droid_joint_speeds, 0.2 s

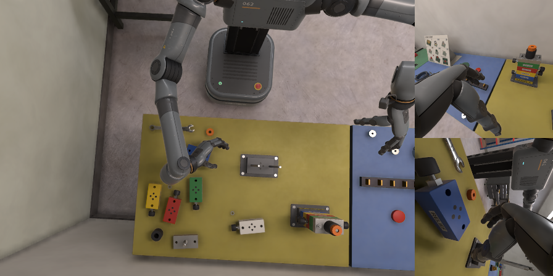R joints 58 34 -27 59 110 -109 -145, 616 -119 63, 17 69 -70, -97 24 0, 63, tips 17 7 124, 27 86 125, 6 87 125, -16 87 121. L joints 17 91 14 110 -105 88 -103, 519 347 274, 26 -29 -92, -68 -73 4, 96, tips 17 13 122, 29 -106 123, 6 -107 125, -18 -107 121. Torso joints 545. Base. Camera 646 -154 1126, -9 -1 -100, -8 100 0

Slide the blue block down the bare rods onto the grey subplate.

[-0.01, 0.18, -0.07, 0.05, 0.16, -0.04, -0.04, 0.34, 0.000, 0.000, 0.000, 0.000, 0.000, 0.000, 0.000, 0.000, 0.000, 0.000, 0.000, 0.000, -0.01, 0.00, 0.01, 0.01, -0.01, 0.00, 0.01, 0.00, 0.000, 0.000, 0.000, 0.000, 0.000, 0.000, 0.000, 0.000, 0.000, 0.000, 0.000, 0.000, 0.004, 0.000, 0.000, 0.00]
